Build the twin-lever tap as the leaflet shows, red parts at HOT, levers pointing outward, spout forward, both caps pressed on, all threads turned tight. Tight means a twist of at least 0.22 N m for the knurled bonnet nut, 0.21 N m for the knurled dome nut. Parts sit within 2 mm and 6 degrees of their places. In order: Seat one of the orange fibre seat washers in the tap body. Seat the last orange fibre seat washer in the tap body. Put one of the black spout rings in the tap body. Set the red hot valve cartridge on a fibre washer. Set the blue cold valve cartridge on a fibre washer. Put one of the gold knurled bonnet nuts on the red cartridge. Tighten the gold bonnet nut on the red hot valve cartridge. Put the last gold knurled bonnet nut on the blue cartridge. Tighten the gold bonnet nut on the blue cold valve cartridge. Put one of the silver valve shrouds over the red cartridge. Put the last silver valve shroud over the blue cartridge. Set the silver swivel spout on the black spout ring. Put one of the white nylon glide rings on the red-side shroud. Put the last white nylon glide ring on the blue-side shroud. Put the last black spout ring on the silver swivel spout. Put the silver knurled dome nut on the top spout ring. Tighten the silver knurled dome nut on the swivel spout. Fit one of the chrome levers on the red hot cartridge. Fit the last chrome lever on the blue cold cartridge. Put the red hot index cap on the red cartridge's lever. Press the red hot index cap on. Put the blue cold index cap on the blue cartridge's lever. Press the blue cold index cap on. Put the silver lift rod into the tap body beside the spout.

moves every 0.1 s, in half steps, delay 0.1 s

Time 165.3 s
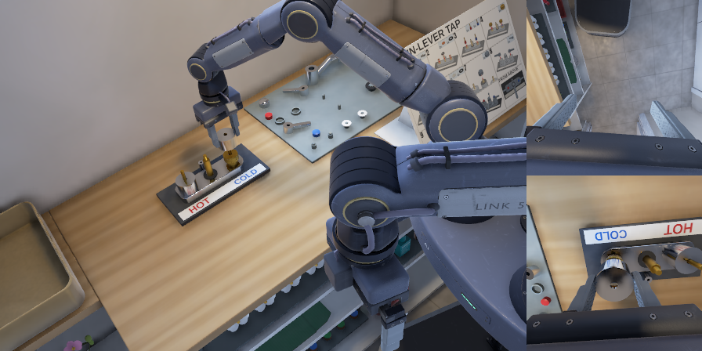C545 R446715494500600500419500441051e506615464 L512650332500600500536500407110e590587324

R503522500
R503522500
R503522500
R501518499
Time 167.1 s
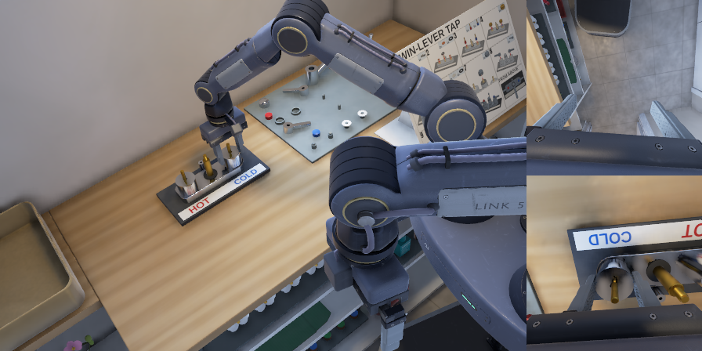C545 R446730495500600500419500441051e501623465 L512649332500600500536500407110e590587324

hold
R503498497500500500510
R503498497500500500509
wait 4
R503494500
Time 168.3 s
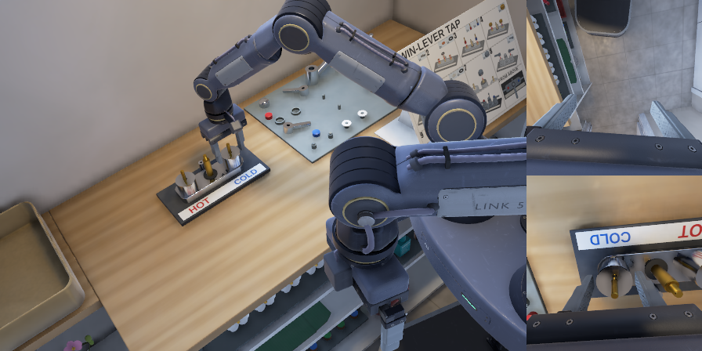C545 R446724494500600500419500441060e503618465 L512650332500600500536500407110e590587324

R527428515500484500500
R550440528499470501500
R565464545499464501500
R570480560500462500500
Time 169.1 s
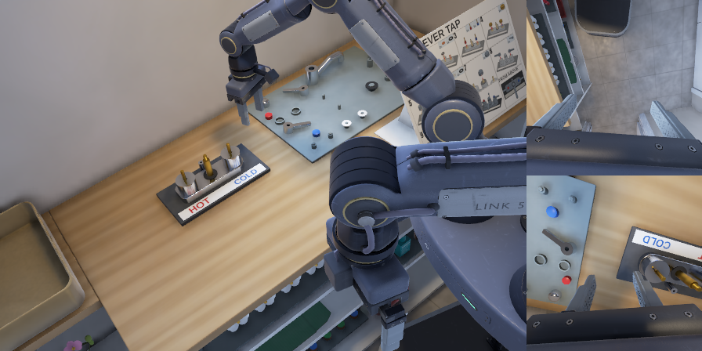C545 R467710514499600499452499413054e521607476 L512650332500600500536500407110e590587324

R556504575499464501500
R556506578501462501500
R552506576501462501500
R552506579501462501500
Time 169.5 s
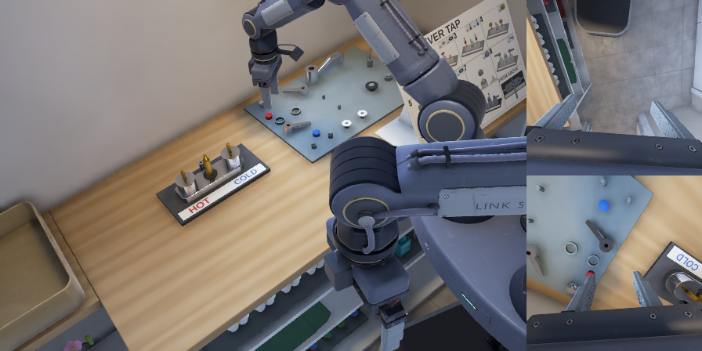C545 R480711532498600499481498402054e525609485 L512649332500600500536500407110e590587324

R551508583500462503500
R548510581500462503500
R548512583501462501500
R545512581501462501500
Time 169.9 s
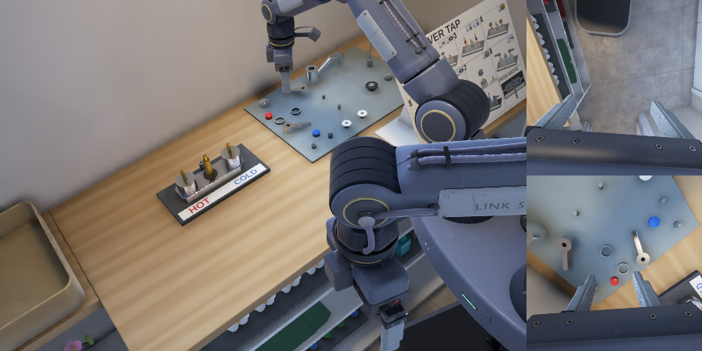C545 R490714550497600498509498400054e528615494 L512649332500600500536500407110e590587324

R545514584501462501500
R543514582501462501500
R541516582501462501500
R539518581500462503500
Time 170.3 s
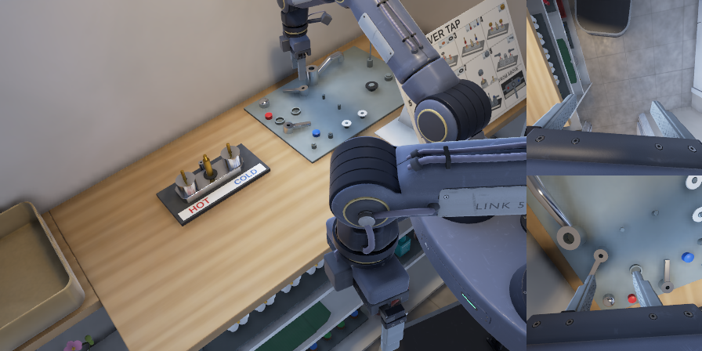C545 R498717566497600498533499406054e531626505 L512649332500600500536500407110e590587324

R533522573500468503500
R530524561503472503500
R520524540503478503500
R512520525501486501500
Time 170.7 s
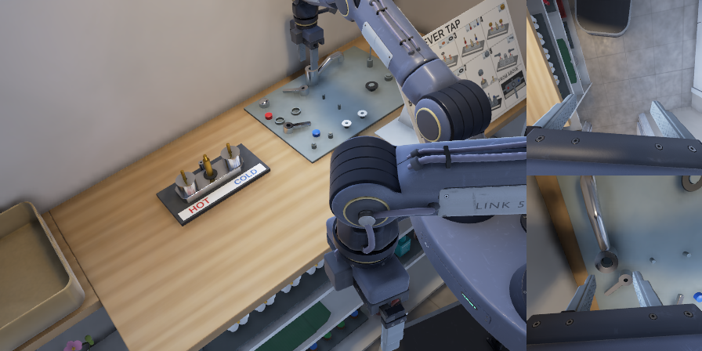C545 R504722581496600497554500416054e535639514 L512649332500600500535500407110e590587324

R506512511500492500500
hold
hold
hold
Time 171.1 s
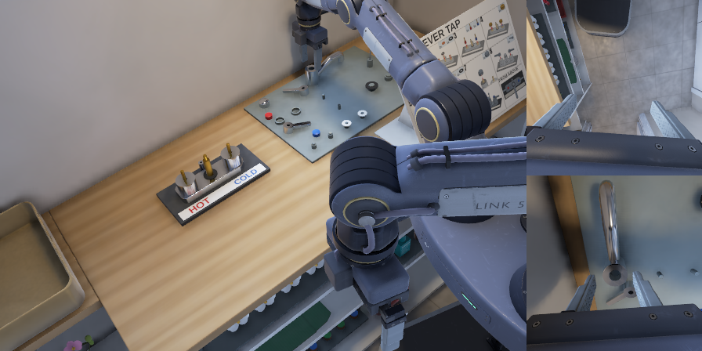C545 R505724583496600497559500419054e535642515 L512650332500600500536500407110e590587324

hold
R503510497
R503522494
R501532496
R500534497
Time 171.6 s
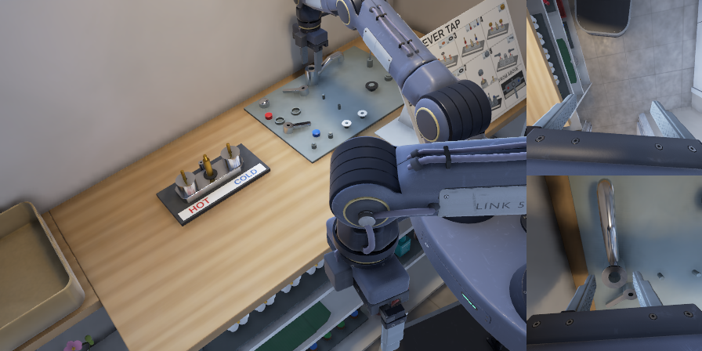C545 R505729582496600497558500419054e535644516 L512649332500600500536500407110e590587324

R500530497
R503524497
R501512499
hold
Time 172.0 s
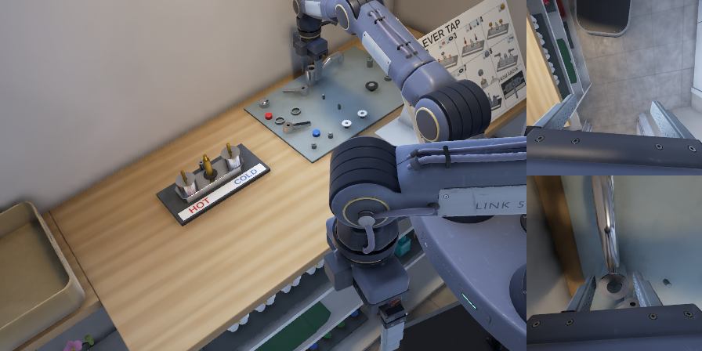C545 R505734582496600497558500419054e535647516 L512649332500600500536500407110e590587324

hold
R503498497500500500478
hold
R503498500
hold
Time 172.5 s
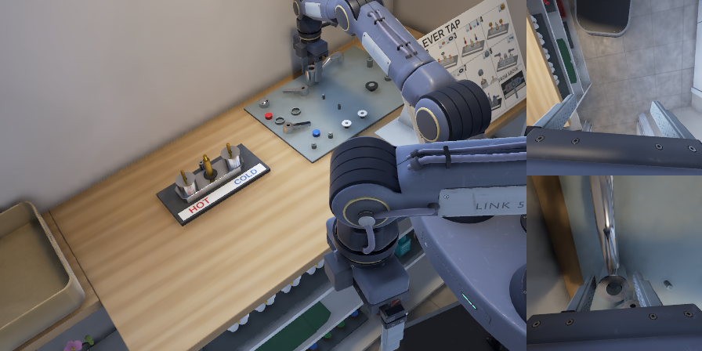C545 R505734582496600497558500419040e534647516 L512649332500600500536500407110e590587324

hold
hold
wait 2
R504480498501500501490
R504460498
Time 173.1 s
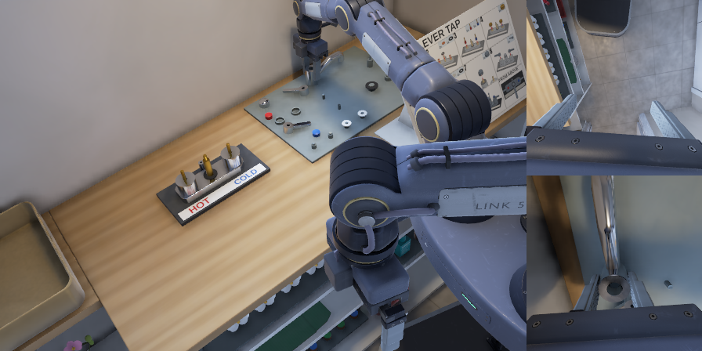C545 R505733582496600497558500419040e535646516 L512650333500600500536500407110e590587324

R504434498500502500500
R501422493500504500500
R488426464500516500500
R474436431500530497500
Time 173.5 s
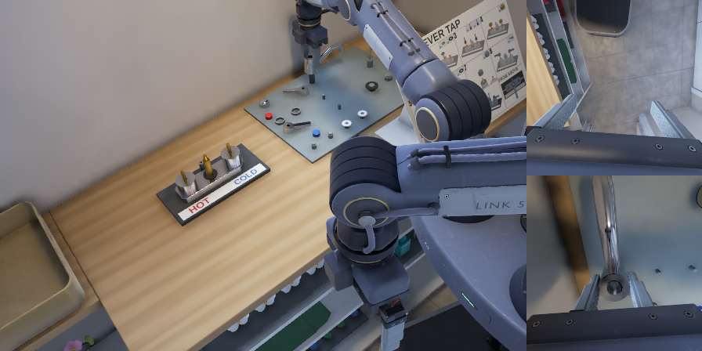C545 R504720580496600498554500416040e535635512 L512649332500600500536500407110e590587324

R462452412500536497500
R456464407500538497500
R453474404499538499500
R452476408499536499500
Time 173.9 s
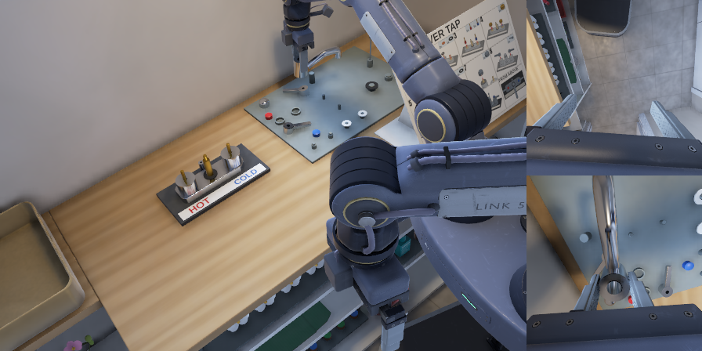C545 R495712560497600498529500404040e531618500 L512650332500600500536500407110e590587324

R449478408499536499500
R446480408499538499500
R446482408500538497500
R442482410500538497500
